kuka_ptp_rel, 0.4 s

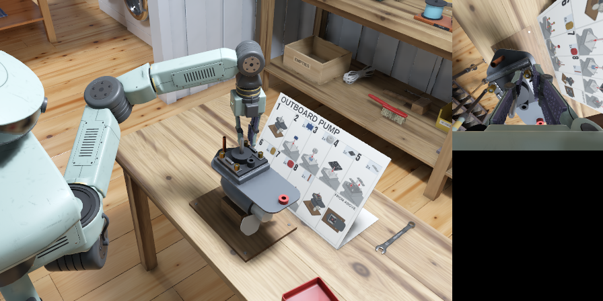R joints -55 109 79 84 71 102 -98, 759 95 261, 0 0 -100, 91 -42 0, 19. Torso joints 618. Base. Camera 112 -639 1008, 48 61 -63, 79 -61 0

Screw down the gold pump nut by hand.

PTP_REL {A1 -0.66, A2 4.70, A3 4.92, A4 -0.02, A5 -4.98, A6 -4.36, A7 -47.83}
GRIP(18.9)
